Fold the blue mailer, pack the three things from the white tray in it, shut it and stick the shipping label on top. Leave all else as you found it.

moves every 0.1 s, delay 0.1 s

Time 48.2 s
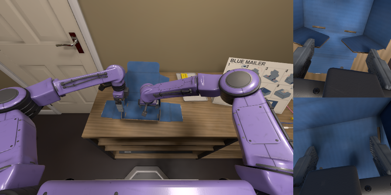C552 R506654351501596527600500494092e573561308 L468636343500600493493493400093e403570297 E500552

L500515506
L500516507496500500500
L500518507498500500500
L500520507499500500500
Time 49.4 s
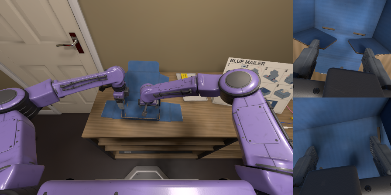C552 R506654351501596527600500494092e572561308 L468637347500600502494502400077e402571297 E500552

hold
L499518501496501500497
hold
L499517501496500500497
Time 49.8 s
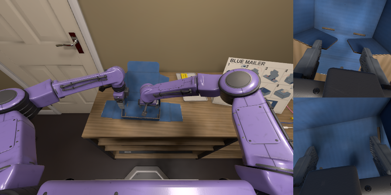C552 R506654351501596527600500494092e572561308 L468637347500600502493502400069e402571297 E500552

hold
L500516501496500501497
hold
L500515501496500500497
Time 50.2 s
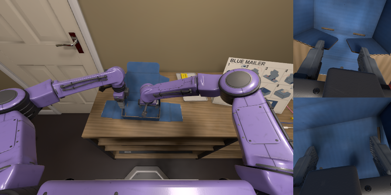C552 R506654351501596527600500494092e573561308 L468637347500600501493501400061e402571297 E500552

hold
L500515501497500500497
hold
L499514502497500500497
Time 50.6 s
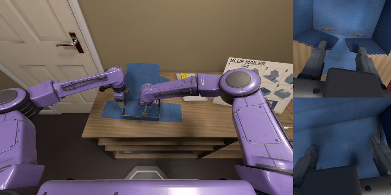C552 R506654351501596527600500494092e573561308 L468638346500600501493501400053e402571297 E500552

hold
L499513502498500500497
hold
L499512502498500500497
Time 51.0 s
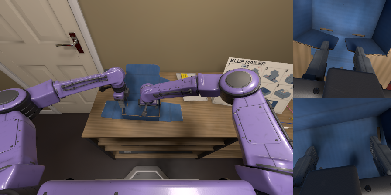C552 R506654351501596527600500494092e573561308 L468638346500600500493500400045e402571297 E500552

hold
L500511502498500500497
Le502508502
L500510502498500501497
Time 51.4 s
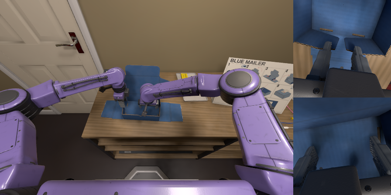C552 R506654351501596527600500494092e573561308 L468639346500600500493500400038e402571297 E500552

hold
L500509502499500500497
hold
L500508502499500500497
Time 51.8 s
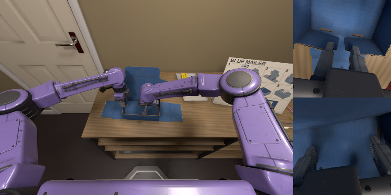C552 R506654351501596527600500494092e573561308 L468639346500600499493499400030e402572297 E500552

hold
L500507502499500500497
hold
hold
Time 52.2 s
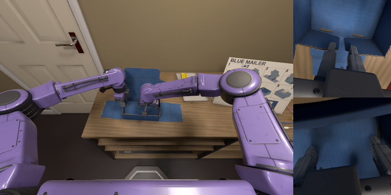C552 R506654350501596527600500494092e573561307 L468640346500600499494499400023e402572297 E500552

hold
R500485499499501500494
R501461496499501500466e509477494
R504440493e517466489
R512439488498500500478e524466486
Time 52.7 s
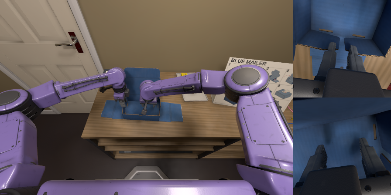C552 R506646349502597526600500494058e574557306 L468640345500600499493499400023e402572296 E500552

R530456486496500500500e536476484
R550476487493500500480
R564492488492500501500
R568498489491500501483e557503475
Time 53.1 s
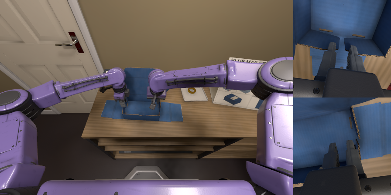C552 R519631344502598521600500494017e587548300 L468640346500600499493499400023e403572296 E500552

R568503490491498500500e554509473
R568508491490497499500e549515473
R566517494490494499500e542519475
R564525497489491498500e533523480
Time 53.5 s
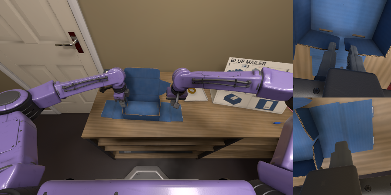C552 R544632340500599511600500496000e607550291 L468640346500600499493499400023e402572296 E500552

R559533500490489498500
R551538501491489498500
R533541501494492499500
R515541501497496499500
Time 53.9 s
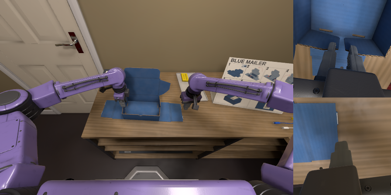C552 R564644340501600499600499510000e617558284 L468640346500600499494499400023e402572296 E500552

R503531501
R499519501
R499510501
R499508500e500506501
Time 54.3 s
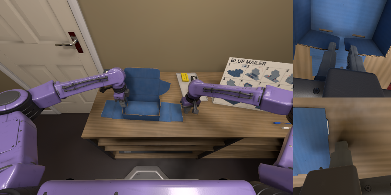C552 R566654340502600497599498512000e616563286 L468640346500600499494499400023e402572296 E500552

R497506501
R494503501
R491502502
R489502502
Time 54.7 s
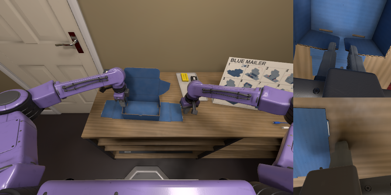C552 R565655340503600498599498512000e616564287 L468640346500600499494499400023e402572296 E500552

R491501502501500502500
R494499501504500503500 L499506501
R498498501509500504500
R499498501513500504500
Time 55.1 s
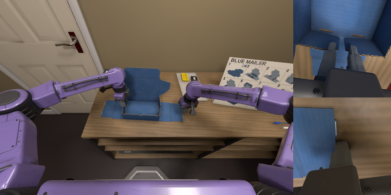C552 R563655340500600501599499512000e616563287 L468639346500600499493499400023e402572296 E500552

R499498501516501505500
R499499501516502505500 L499506501499500500500
R498498501513508505500e514506483
R498498501508514505500
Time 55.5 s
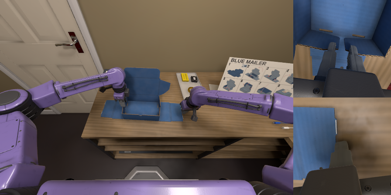C552 R563654340495598520599503510000e622564280 L468639346500600499493499400023e402572296 E500552

R498498501504518506500
R499497500502518507500
R499495500501517506500
R498491500501515507500
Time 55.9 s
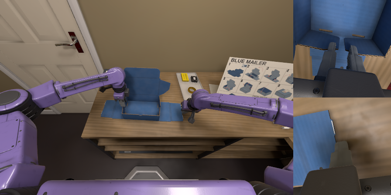C552 R562653340492596527599511489000e625565277 L468639346500600498493498400023e402572296 E500552

R493483501503512511500
R488474502505508517500
R483468502506501521500
R479467502506494521500
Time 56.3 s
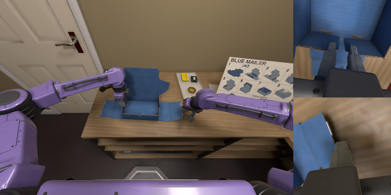C552 R560646340482593533593527476000e628565271 L468639346500600498493498400023e402572296 E500552

R475470503504489515500
R471474503501486509500e498499504
R470478502498487505500
R469479502498490503500
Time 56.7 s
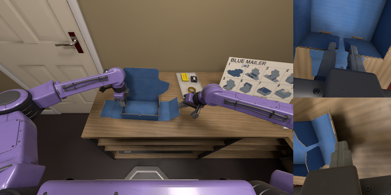C552 R551635340462587532589543489000e631566266 L468640346500600498493498400023e402573296 E500552

R471480502498494501500
R470482502498497499510
R469486503498498499509
R468490503498499498511
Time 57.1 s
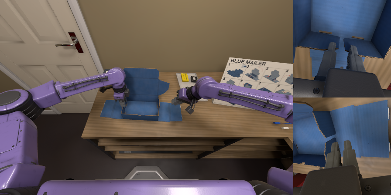C552 R540628341459587527590544494010e627562273 L468640346500600499493499400023e402572296 E500552

R467495503497499498500
R468498503497499497500e476491526
R478500502498499498500
R489501501
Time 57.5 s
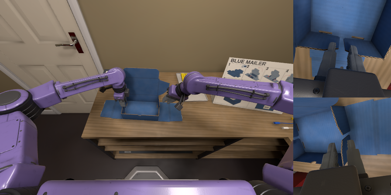C552 R529626342461589523591541494020e619557282 L468640346500600498493498400023e402572296 E500552

hold
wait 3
R500500501
hold
hold
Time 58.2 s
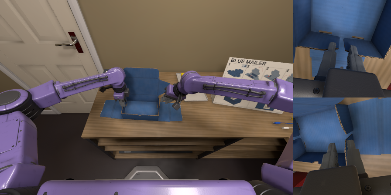C552 R528626341462589523591541495020e617557284 L468640346500600498493498400023e402572296 E500552

R522505500496499493491 L500507499
R545511498492497487487
R560514498489496483500e508500491 L500508500
R562517497488496482495e505500494
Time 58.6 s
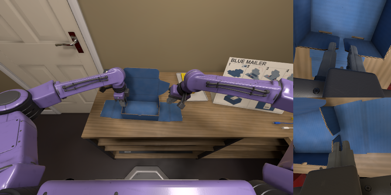C552 R538628341470594517595531494003e618556283 L468640346500600499493499400023e403572296 E500552

R559523498489493481500e501501499 L500508500
R554530498490489481500e498505504 L500509500
R544537499491487483500
R533541500492488486500
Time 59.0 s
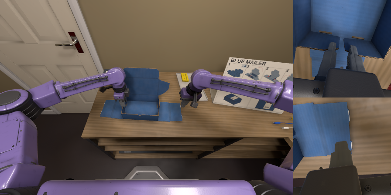C552 R558637340492600503600508502000e619557282 L468640346500600499493499400023e402572296 E500552

R519542500495492491500
R507539501
R501529501
R499517501e498509504
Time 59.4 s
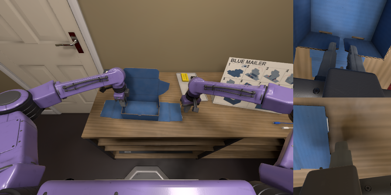C552 R565652340502600497599499511000e616561286 L468640346500600499493499400023e402572296 E500552

R499510501e499506502
R499508501e499506502
R497506502
R494503502
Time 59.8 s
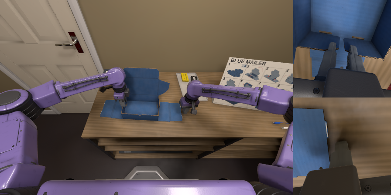C552 R565655340502600497599498511000e615563287 L468640346500600499493499400023e402572296 E500552

R491502502
R489502502
R491500502501499501500
R494499502504499502500
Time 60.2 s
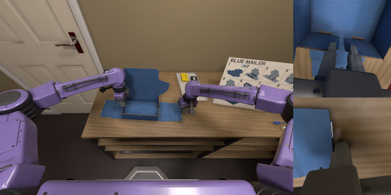C552 R562656340502600497599498511000e614563289 L468640346500600499493499400023e402572296 E500552

R498498502509500504500
R499498501514500505500
R498498501516501505500
R498498501516502504500
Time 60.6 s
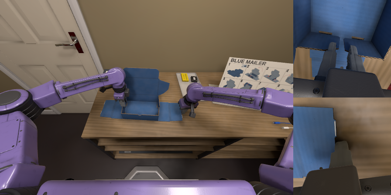C552 R561655340498599510599501511000e617563285 L468640346500600499493499400023e402572296 E500552

R497498501513508505500e515506483
R496498501509514505500
R497498500504517506500
R498498500502518507500
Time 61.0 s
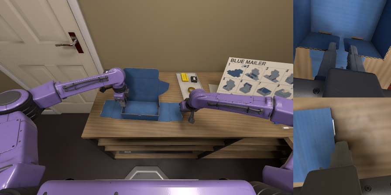C552 R561654340494596526600506500000e623565279 L468640346500600499493499400023e402573296 E500552

R498496500501517508500
R498492501501515509500
R494482501503511513500
R490473502505508517500
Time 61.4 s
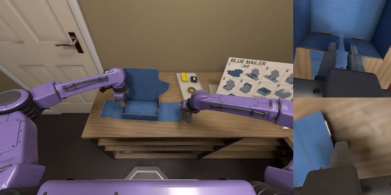C552 R560652340490595529596517479000e625565277 L468640346500600499493499400023e402573296 E500552

R485468503506501519500
R481468503505495518500
R477471503503489514500
R474475503500487509500e499499502
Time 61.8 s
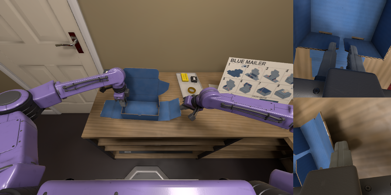C552 R555640340469588535590540481000e630566268 L468640346500600499493499400023e402573296 E500552

R472477503499488504500
R471479503498490502500
R470481503498494501500
R470483503498497500510
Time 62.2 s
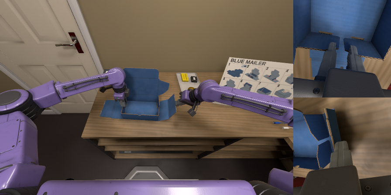C552 R545631341459586529589545494000e628564270 L468640346500600499493499400023e402573296 E500552

R468487503498499498509
R467491504498499498514
R466495504497499497500e476488527
R468499504497499497500e477492525
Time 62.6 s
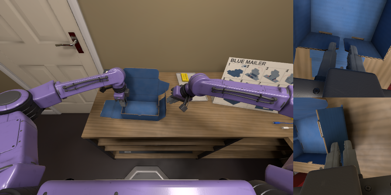C552 R533626341460588526590543494020e622559278 L468640346500600499493499400023e402573296 E500552

R478502503498499498500
R489502502
hold
hold
